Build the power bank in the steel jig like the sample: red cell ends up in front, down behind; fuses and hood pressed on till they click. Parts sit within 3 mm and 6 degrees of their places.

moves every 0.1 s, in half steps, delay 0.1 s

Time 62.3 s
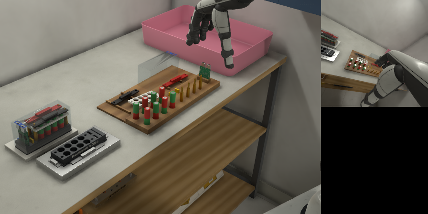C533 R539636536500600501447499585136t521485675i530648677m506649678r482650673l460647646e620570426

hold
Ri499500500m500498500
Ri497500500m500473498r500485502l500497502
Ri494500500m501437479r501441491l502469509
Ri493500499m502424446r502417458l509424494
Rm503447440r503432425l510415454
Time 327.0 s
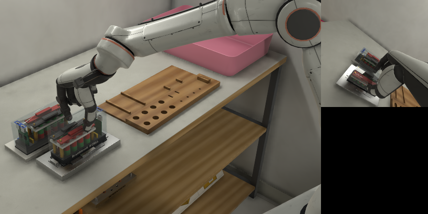C533 R450677509497600502424497565032t521530677i521602678m509563589r485561580l469559572e571579455

hold
R504498500
R504502500
R504506500
R503508499
R503508499
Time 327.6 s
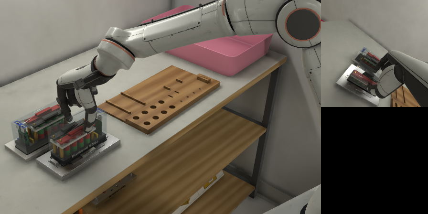C533 R451679509497600502424497565032t521530677i521602678m509563589r485561580l469559572e571579455

R503508499
R502508501
R502506501
R503502499
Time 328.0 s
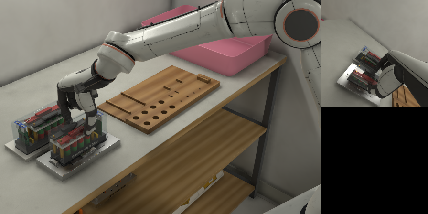C533 R451681509497600502424497565032t521530677i521602678m509563589r485561580l469559572e570580455

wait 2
Rt501516497i502484497
Rt501507499i501493499
Rt500499500i500501500
Rt500499500i500501500
Rt500498500i500501500
Rt500498500i500502500
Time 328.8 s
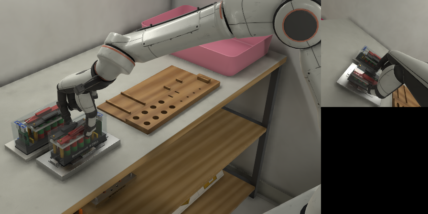C533 R451681509497600502424497565035t522528677i521605678m509563589r485561580l469559572e570580455

Rt500495500i500504500m500500501r500500501l500500501
R502498501t500494500i500507500m500499507r500500504l500500504
Ri500505500m500499508r500499506l500498504
Ri500502500m500500509r500497509l501497508
Rm500500508r500498505l501498505
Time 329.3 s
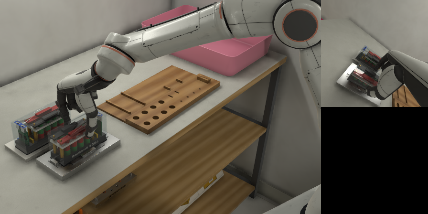C533 R451681509497600502424497565044t522522677i521611678m509562597r485560585l468558577e570580455

R503490499m500499507r500500503l500501504
R503480499r500500503l501500502
R503466499m500500502l501500502
R503456499
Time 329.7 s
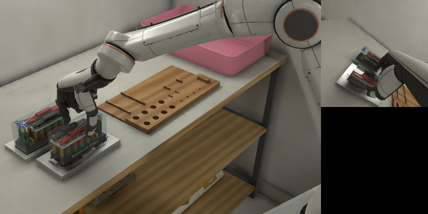C533 R451679509497600502424497565044t522522677i521611678m509561605r486559591l469557582e571579455

R503458499r500499502l501499502
R503470499
R503484499
hold
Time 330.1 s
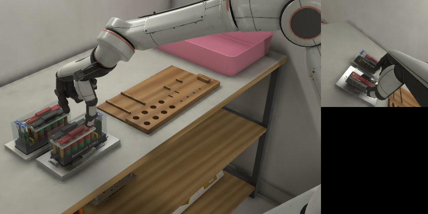C533 R451672509497600502424496565044t522522677i521611678m509562605r486558593l470555585e573578454

hold
hold
Rt503502500i500503500m500500501
Rt533519499i501517500m499500516r500500503l500500501
Rt566549484i506558487m497529558r499503536l501497513
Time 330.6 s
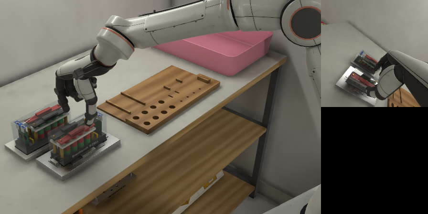C533 R451671509497600502424497565042t532526677i522617678m509561610r486557594l470555585e573578454

Rt570578460i510575470m496599567r493552574l492521551
Rt535591440i512560468m498644522r489628553l478578558
Rt490577446i511534473m501613482r492633507l471614519
Rt479545467i507515485l480587487
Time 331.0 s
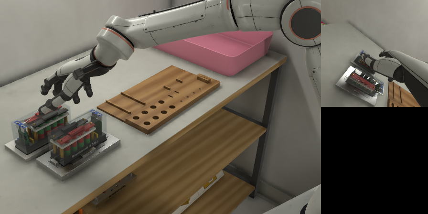C533 R451671509497600502424497565049t598629618i535697645m505700661r475674663l448631648e573578454

Rt488516488i502503498m501511491l494535481
Rt498494506i493475522m499481514r500497502l500505496
Rt493473518i486430542m499413525r502453523l503480513
Rt479454518i488392534m501365484r506386506l513427517
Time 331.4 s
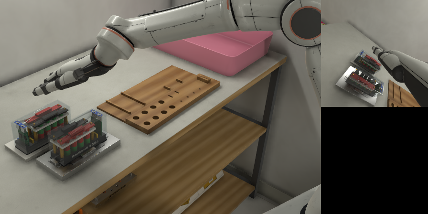C533 R451671509497600502424497565017t582635617i529672666m505675673r477681658l443662633e573578454

Rt461441505i495404514m503387443r509377455l523395477
Rt457446491i501437496m502448433r507422424l520420444
Rt472465492i502473494l516470444
Rt487487494i500492498m501498488
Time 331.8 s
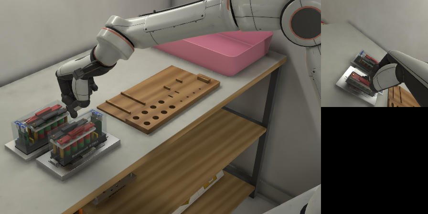C533 R451671509497600502424497565000t536568618i524572678m508563608r485558598l468555592e573578454

Rt497497498i500496499l501500492
R504500500t498498498i500501500
R508504501t498497498i500497499
R512508503
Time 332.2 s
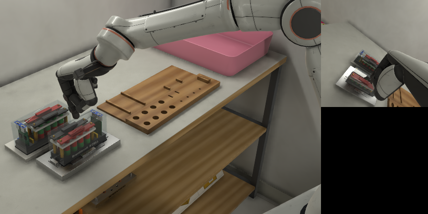C533 R451672509497600502424497565000t532563615i524568677m509562606r485557594l469555585e573578454

R510510502t498500499
R508510501
R506510501
R504508500
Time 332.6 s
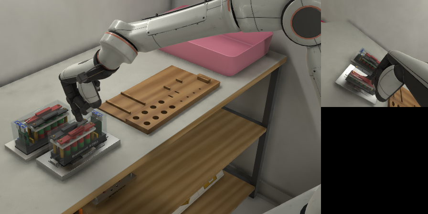C533 R453675509497600502424497565000t530563614i525567676m509562606r485557594l469555585e574578454

R503508499
R503510499501500498500
R503516497499500497500
R503524497497500497500i500503501
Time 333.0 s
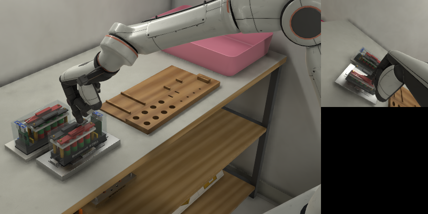C533 R452676509497600502424497565000t530563614i525566676m509562606r485557594l469555585e573578454

R505530498498500495500
R506538496i499504501
R509546495496500494500
R510552493497502492500i499505502
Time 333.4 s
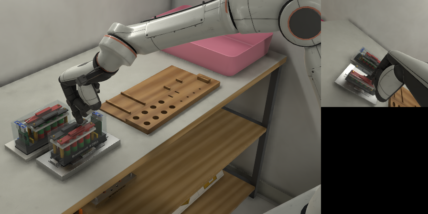C533 R452676510498600501424497565000t530562614i525564675m509562606r485557594l469555585e572579455

R510556493
R512560492497500492500
Ri498509503
hold
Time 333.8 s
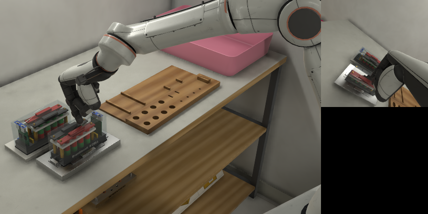C533 R452676510498600501424497565000t530563614i525563675m509562606r485557594l469555585e572579455

R513560491498500490500i498510503
Ri498512504
hold
R511558494i498511503
R510552493i498513504
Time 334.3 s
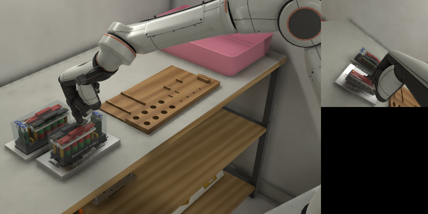C533 R452676510498600501424498565000t530562614i525564675m509562606r485557594l469555585e572579455

R510544493498500495500i498512504
R509532495500500496500i498513504
R509522495501500498500i498514504
R506512496i498512503
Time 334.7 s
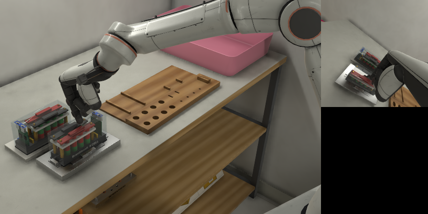C533 R452676510498600502424497565000t530563614i525566676m509562606r485557594l469555585e573579454

R503504497501500498500i498513503
R500498500500500500500
R501490503
R502482501502500501500
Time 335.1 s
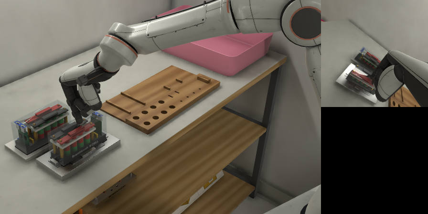C533 R453676509498600502424497565000t530563614i524572678m509562606r485557594l469555585e573578454

R504470500i500500501
R506454496i501496499
R516438494i501496499
R531426485
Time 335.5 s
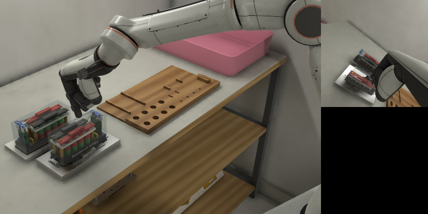C533 R453668509497600503424496565000t530563614i524571678m509562606r485557594l469555585e577576453

R546422477i500498499
R556424473
R560432470
R562444471
